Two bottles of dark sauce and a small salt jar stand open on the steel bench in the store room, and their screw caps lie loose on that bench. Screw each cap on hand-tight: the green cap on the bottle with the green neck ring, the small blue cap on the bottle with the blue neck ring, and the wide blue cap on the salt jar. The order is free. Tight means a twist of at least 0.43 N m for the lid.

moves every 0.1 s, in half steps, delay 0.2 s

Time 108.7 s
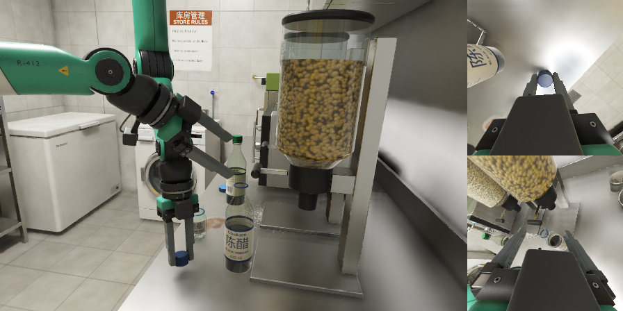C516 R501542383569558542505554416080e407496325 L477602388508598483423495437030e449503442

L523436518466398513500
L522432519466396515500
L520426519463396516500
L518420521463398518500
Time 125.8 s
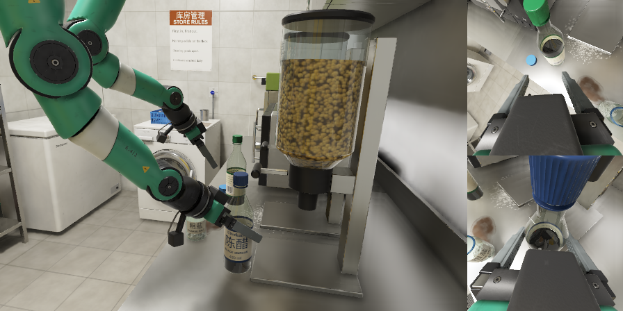C516 R511590398563563546559500419080e443502348 L484572475541581542545522413069e422492411

R490494491
R477486482
R469474476
R454460469
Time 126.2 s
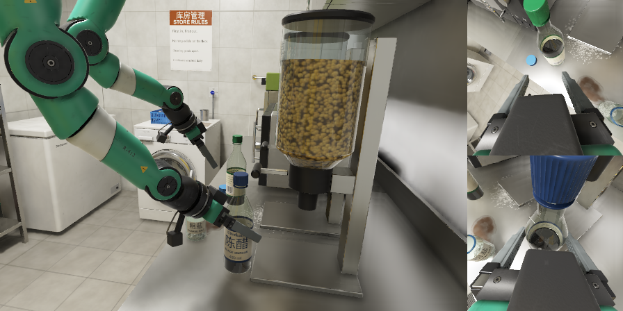C516 R510589398563563546559500419080e439503345 L484572475541581542545522413069e422492411

R446446465503500497500
R439432463509498490500
R434422466512496482500
R437422471515494479500
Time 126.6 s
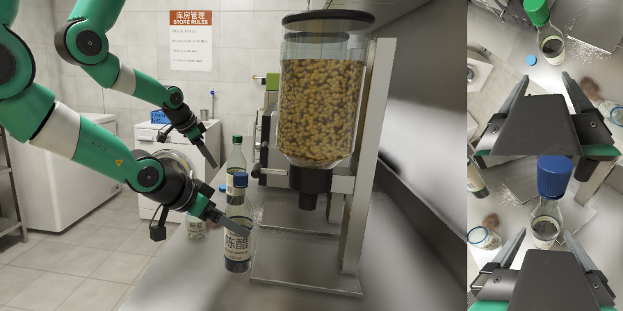C516 R503583393563563546559500419080e428503337 L484572475541581542545522413069e422492411

R443426479518494477500
R458444486517494479500
R471462491512496484500
R486480497
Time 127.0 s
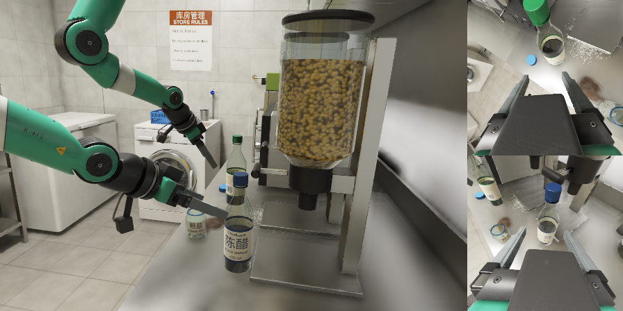C516 R490568386568550554562500421080e411497323 L484573475541581542545522413069e422492411

hold
hold
hold
hold
